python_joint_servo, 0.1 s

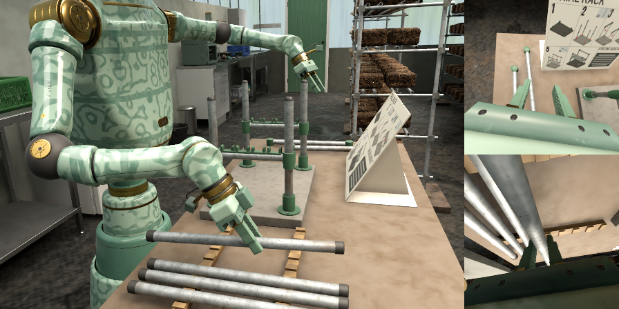R joints 13 35 -19 95 48 -71 35, 503 -331 79, 53 5 -85, -9 100 0, 21. L joints 80 73 -88 71 -90 51 -37, 561 537 265, 56 -15 -81, -26 -97 0, 44. Torso joints 404. Base. Camera 662 -987 483, -28 91 -30, 96 28 -4
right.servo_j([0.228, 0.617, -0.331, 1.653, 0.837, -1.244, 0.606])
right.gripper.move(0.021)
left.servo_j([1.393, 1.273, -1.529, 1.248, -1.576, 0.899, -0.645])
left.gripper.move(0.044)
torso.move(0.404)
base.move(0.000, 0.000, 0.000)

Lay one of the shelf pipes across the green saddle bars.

right.servo_j([0.197, 0.722, -0.334, 1.739, 0.995, -1.233, 0.464])
right.gripper.move(0.000)
